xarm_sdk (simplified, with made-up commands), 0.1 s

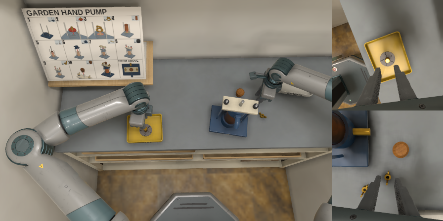R 656 -264 851, 0 0 -100, 95 -32 0, 34. L 530 253 936, 0 0 -100, 98 -18 0, 32. Base. Camera 208 165 1916, 35 -1 -94, -2 -100 0
right.set_servo_cartesian([655.5, -264.3, 850.6, -179.8, 0.0, 71.5])
right.set_gripper_position(224)
left.set_servo_cartesian([529.8, 252.7, 936.3, 179.9, 0.2, 79.6])
left.set_gripper_position(210)
base.move(0.0, 0.0, 0.0)

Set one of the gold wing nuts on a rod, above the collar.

right.set_servo_cartesian([655.5, -265.0, 848.2, -180.0, 0.0, 71.9])
left.set_servo_cartesian([529.7, 252.7, 936.4, 179.9, 0.1, 79.6])
